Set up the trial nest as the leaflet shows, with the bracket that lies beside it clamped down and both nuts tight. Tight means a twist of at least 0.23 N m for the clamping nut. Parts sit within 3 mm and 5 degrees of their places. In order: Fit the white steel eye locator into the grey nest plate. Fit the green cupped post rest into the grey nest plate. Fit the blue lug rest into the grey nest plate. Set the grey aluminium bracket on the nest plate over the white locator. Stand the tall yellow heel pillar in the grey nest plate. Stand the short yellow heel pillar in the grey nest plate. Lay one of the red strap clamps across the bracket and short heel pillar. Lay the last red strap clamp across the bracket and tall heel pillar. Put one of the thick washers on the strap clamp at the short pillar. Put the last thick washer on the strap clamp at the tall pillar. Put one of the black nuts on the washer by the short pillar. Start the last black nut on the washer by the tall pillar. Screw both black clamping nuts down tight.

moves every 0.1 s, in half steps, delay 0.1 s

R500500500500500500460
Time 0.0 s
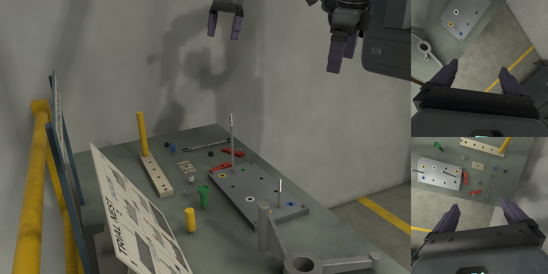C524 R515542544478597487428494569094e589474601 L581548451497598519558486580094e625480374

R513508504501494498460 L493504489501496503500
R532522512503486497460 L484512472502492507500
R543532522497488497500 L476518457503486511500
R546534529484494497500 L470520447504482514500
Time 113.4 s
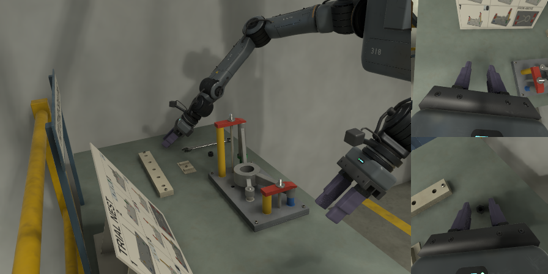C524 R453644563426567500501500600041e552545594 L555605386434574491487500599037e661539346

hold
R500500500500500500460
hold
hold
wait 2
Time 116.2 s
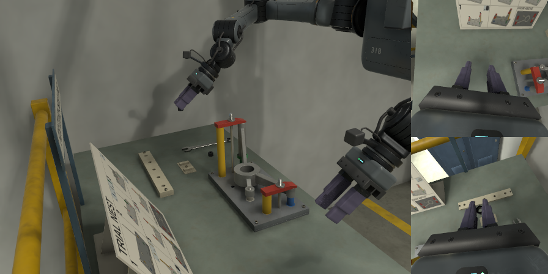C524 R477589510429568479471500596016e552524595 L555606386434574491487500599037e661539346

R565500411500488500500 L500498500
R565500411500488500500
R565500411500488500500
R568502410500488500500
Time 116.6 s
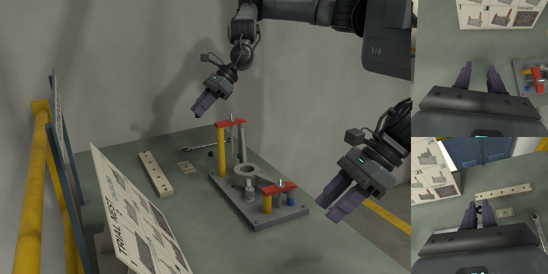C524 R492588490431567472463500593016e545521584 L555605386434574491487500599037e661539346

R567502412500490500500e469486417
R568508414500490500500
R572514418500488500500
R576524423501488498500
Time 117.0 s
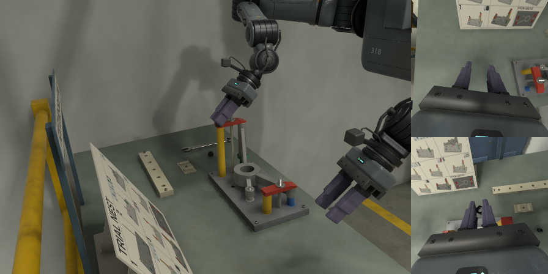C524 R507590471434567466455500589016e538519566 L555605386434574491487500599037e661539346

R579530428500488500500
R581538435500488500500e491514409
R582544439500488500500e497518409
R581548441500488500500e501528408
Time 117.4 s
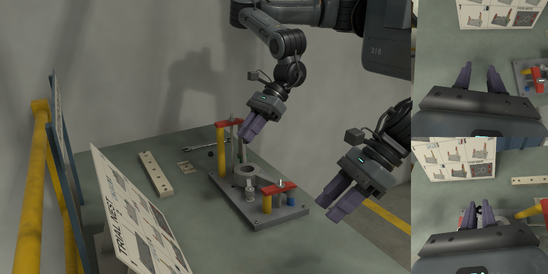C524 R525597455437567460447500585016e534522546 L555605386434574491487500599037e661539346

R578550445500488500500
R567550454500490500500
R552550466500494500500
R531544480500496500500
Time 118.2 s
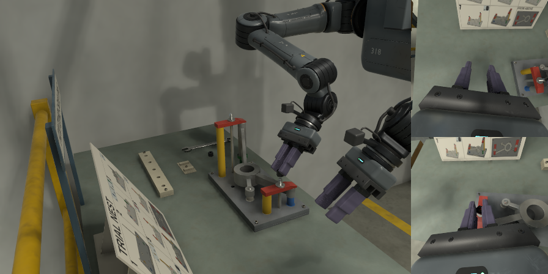C524 R544614442441567455439500580016e537535523 L555605386434574491487500599037e661539346

R499506497
R499510496
R499510496
R501508498
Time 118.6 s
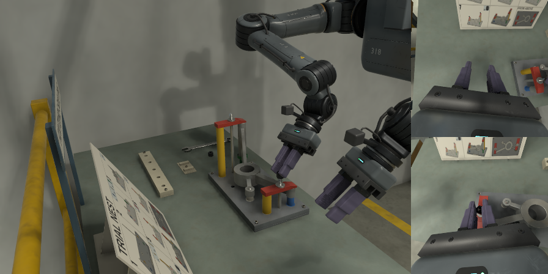C524 R544616442441567455439500580016e537536523 L555605386434574491487500599037e661539346

R500506500
R500506500
hold
hold
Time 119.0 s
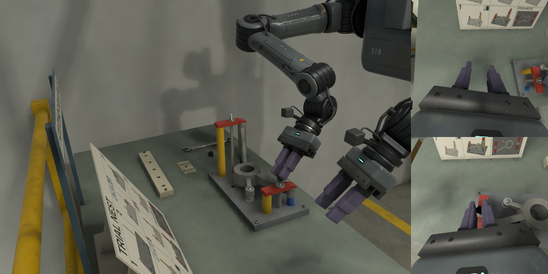C524 R544617441441567455439500580016e537536523 L555605386434574491487500599037e661539346

hold
R500504500
R500510500
R500512500
R500508500
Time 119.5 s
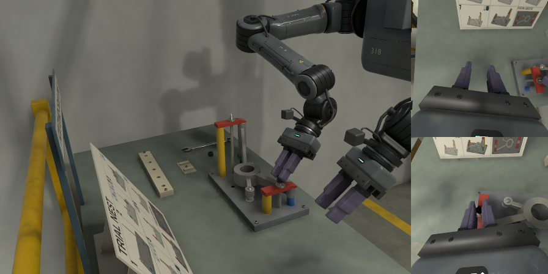C524 R544619441441567455439500580016e537537523 L555605386434574491487500599037e661539346

R500504500
R500502500
hold
hold
R500502500500500500513
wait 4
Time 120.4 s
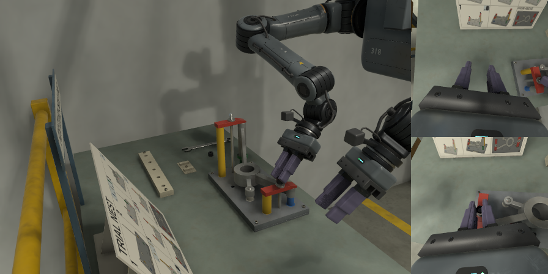C524 R544619441441567455439500580016e537537523 L555605386434574491487500599037e661539346

hold
hold
hold
R503478503
R506454508500498500512
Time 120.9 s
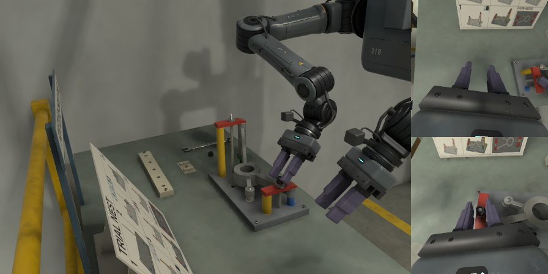C524 R544620441441567455439500580029e537537523 L555605386434574491487500599037e661539346

R514444523503486497500
R520450544508474496500
R526478565513462493500
R529506574515452492500
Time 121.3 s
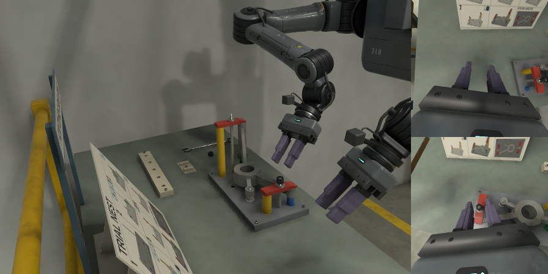C524 R546609447447569451431499573029e535530532 L555605385434574491487500599037e661539346

R531516577513448492500e508490662
R531516577513448492500
R528516580513448492500
R520518584515448492500
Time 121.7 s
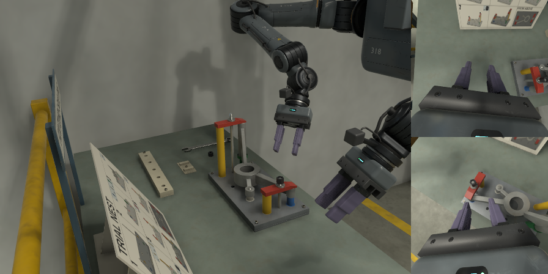C524 R553611464471578444410497543041e536527564 L555605386434574491487500599037e661539346

R505522592517448493500
R489526597519450493500
R472526596520456496500e539488564
R460526594521462500500e531494547
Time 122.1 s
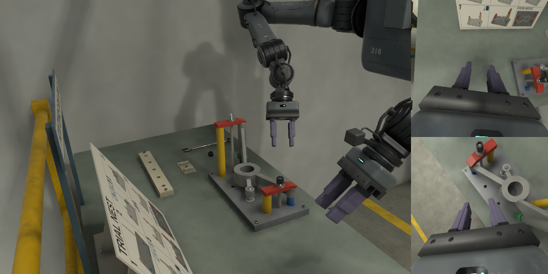C524 R554616484496586448400499505041e546526588 L555605386434574491487500599037e661539346

R454528595520464502500e527506540
R454528595520468502500e521502527
R451528596520470504500e516494517
R448526593521472507500e510498514
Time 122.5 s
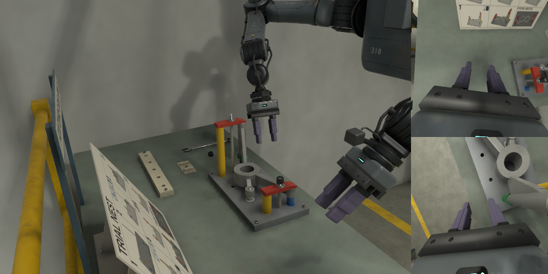C524 R545621504508592462403499477041e553526597 L555605386434574491487500599037e661539346

R440524586521478507500e505508506
R430524577521482507500
R416522562521488507500
R407522551520494508500
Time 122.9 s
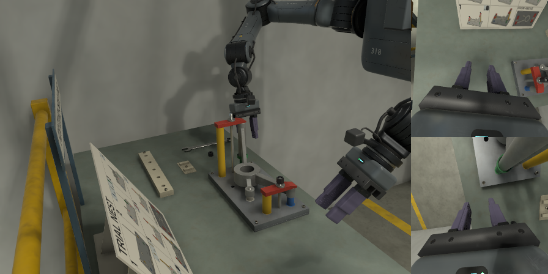C524 R532627524509597478409500460041e554526599 L555605386434574491487500599037e661539346

R402520541520498510500
R403518535518500510500
R411518529517500507500
R425518525515500507500
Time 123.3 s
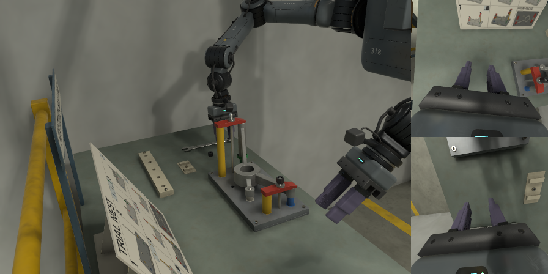C524 R511631533504600492410500457041e548526590 L555605386434574491487500599037e661539346

R453522515510500507500
R479526506
R493518502
hold
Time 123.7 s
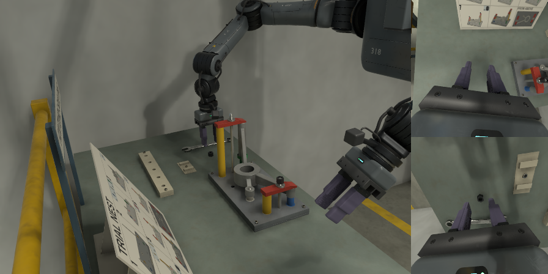C524 R500636537500600500410500457041e543528582 L555605386434574491487500599037e661539346

hold
R500500500500500500500
R500502500
R498514499
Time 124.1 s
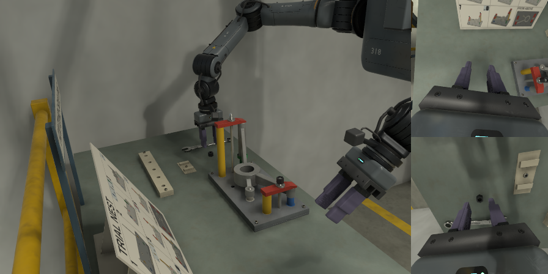C524 R499637537500600500410500457041e543528582 L555605386434574491487500599037e661539346

R498528499
R501534498
R501532498
R498528499
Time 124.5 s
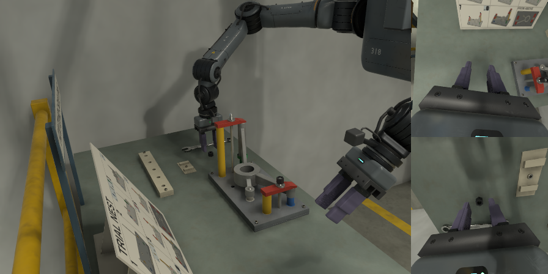C524 R499642537500600500410500457041e542530580 L555605386434574491487500599037e661539346

R500524500
hold
R500504500
hold
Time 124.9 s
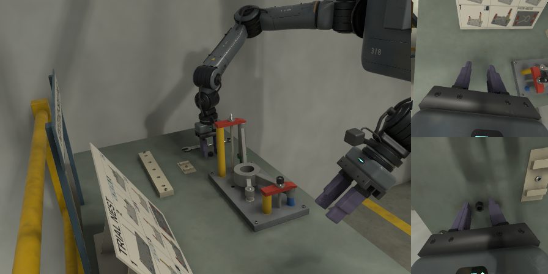C524 R499647537500600500410500457041e542533579 L555605386434574491487500599037e661539346

R499500502500502500460
hold
R500500500
hold
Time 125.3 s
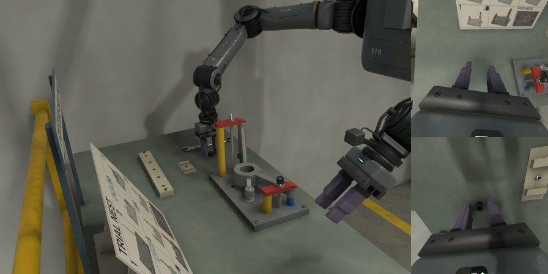C524 R499647537500600500410500457028e542533579 L555605386434574491487500599037e661539346

hold
hold
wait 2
R500478500e499484504 L499502510502484494493
R501456498500498500500e504470508 L495504522505466491500e415498509
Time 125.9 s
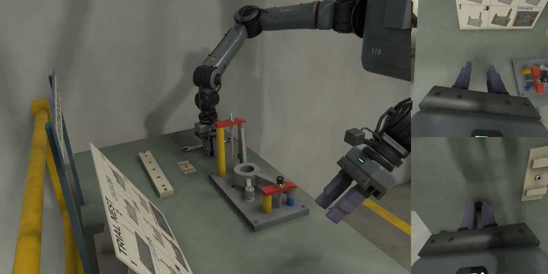C524 R499647537500600500410500457016e542533579 L555605386434574491487500599037e661539346

R499432497500494500500 L491502531505456489500e378492523
R503414490500492500500 L494502534506450487500e356490539
R507408485500490500500 L496502534506448487500e352470552
R507410483501488498500 L496502534506448487500e356422566
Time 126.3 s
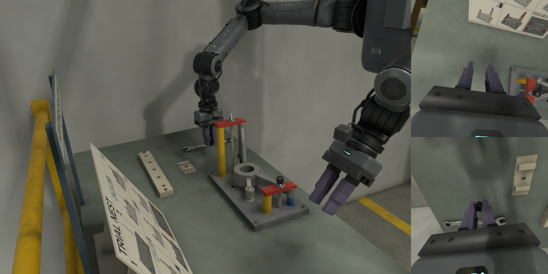C524 R500633536499600499411499454016e543525582 L554606392445580476458498591030e638538350

R508410481501486498500e507460504 L496500532509448486500e373392578
R507406479500486500500 L495500530508446488500e394400586
R512404483501486498500 L500502534510444488500e414430587
R510400482501484498500 L498498539512446489500e433442582
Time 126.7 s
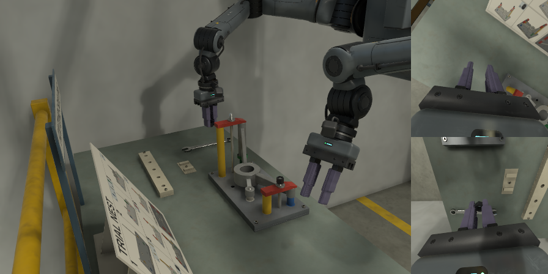C524 R501612532500600499416499445016e546516585 L553607399464586463426498567030e611520366

R507404479500486500500e510442488 L496502539513448492500e447446576
R509406478500486500500e512432483 L496502541514448494500e459450571
R518422462501484498500e509436471 L498500541514446494500e469456566
R527444441501484498500e500452460 L495500542514446496500e475462561
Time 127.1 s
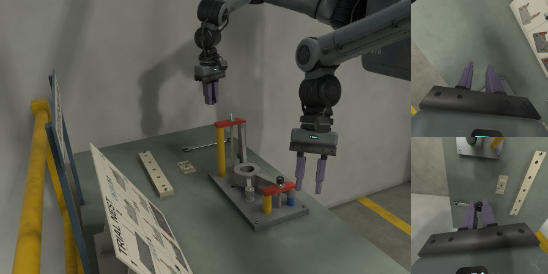C524 R503590527500600499423499436016e548503583 L553607408485591462405498531030e599508383

R533470422500484500500 L495500542515448498500e481468553
R538490411500486500500 L495500542515448498500e487486534
R541500408500486500500 L493502542516448501500e489510515
R541500410500486500500 L493502544516448503500e491520503
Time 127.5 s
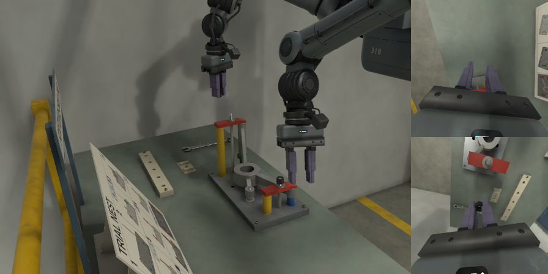C524 R510582511500600500431500427016e547496573 L552607417502595470400499490030e594501394

R534508425500488500500 L493502544515448505500e494506506
R526520443498490499500 L491502543513448506500e496502507
R514526467498494499500 L490502545512448508500e496514499
R505528489 L490502545512448508500e500520487
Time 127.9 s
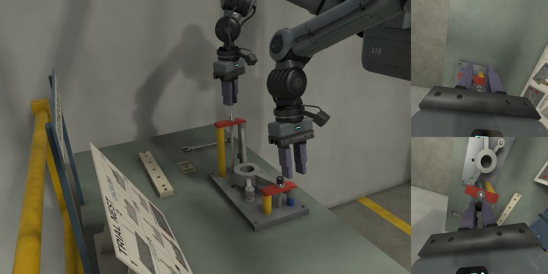C524 R518584495500600500438500421016e543495561 L550607427508598482413498452030e593504396

R500518500 L489502543512448510500e500520487
L487504542511446512500
L487510542511448512500
R500500500 L488516540510452509500
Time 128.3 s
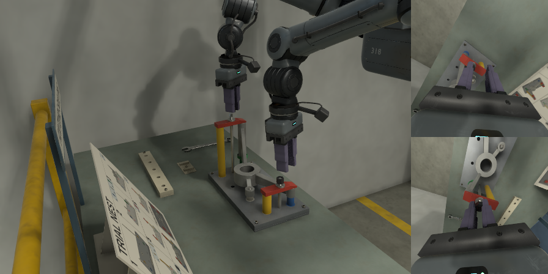C524 R519588493500600500439500421016e542497560 L547608437505600494440498420030e592508394

L492524527506466506500
L496530511503484505500
L501522504501496503500
hold
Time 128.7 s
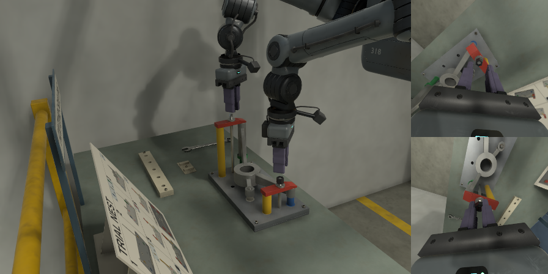C524 R519588493500600500439500421016e542497560 L545613443500600499462500407030e591515393

hold
R494504505
R491508508
R494508506
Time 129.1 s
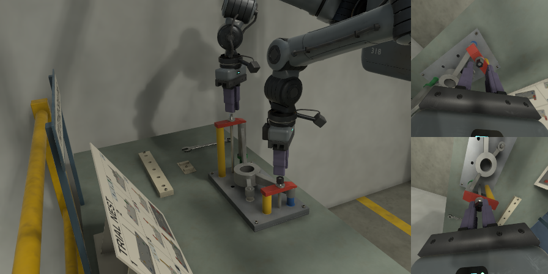C524 R518589494500600500439500421016e542497560 L546614443500600500462500407030e591516393

R497506501
R498506499
R500506500
R500506500
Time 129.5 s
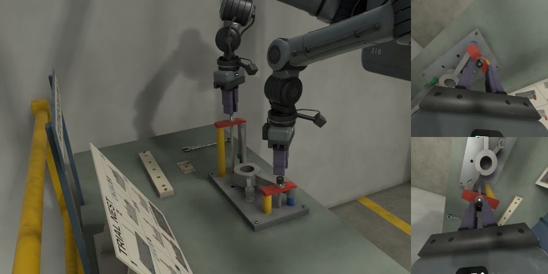C524 R517590494500600500439500421016e542498560 L546614443500600500462500408030e591516393

hold
hold
hold
R500504500
R500510500
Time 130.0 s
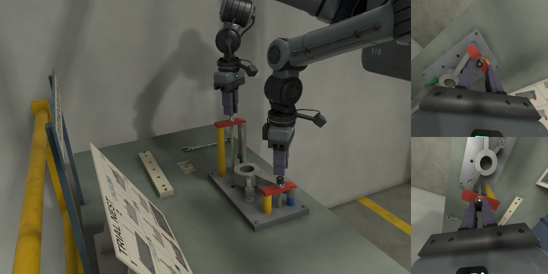C524 R517591494500600500439500421016e542498560 L546614443500600500462500408030e591516393

R500512500
R500510500
R500506500
hold
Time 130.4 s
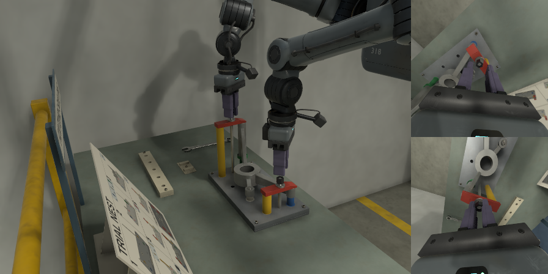C524 R517593494500600500439500421016e541499560 L546614443500600500462500408030e591516393

hold
L498518499
L498534499
L500536500
L500528500e497508503
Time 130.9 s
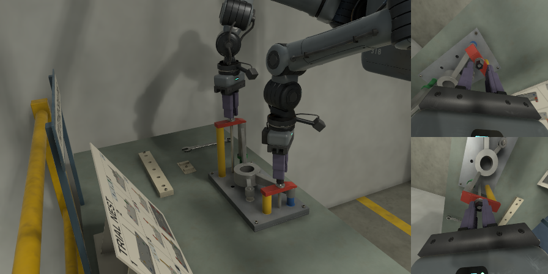C524 R517593494500600500439500421016e541499560 L545618443500600500462500408030e590518393

L500518500
hold
hold
hold
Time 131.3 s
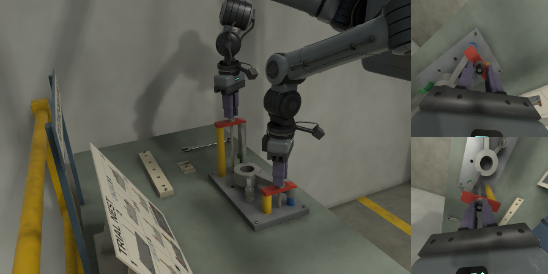C524 R517593494500600500439500421016e541499560 L545622443500600500462500408030e590520394

L500498500500502500470
hold
hold
hold
hold
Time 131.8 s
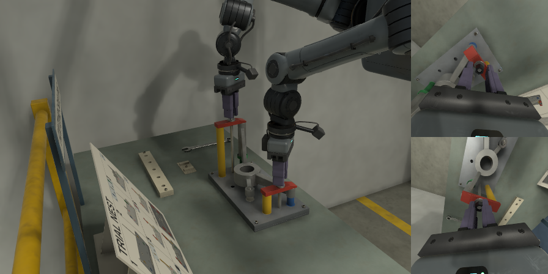C524 R517593494500600500439500421016e541499560 L545622443500600500461500408030e590519394

hold
hold
hold
R498502499500524500500 L500500500500522500500
R498502499500566500500 L500500500500562500500
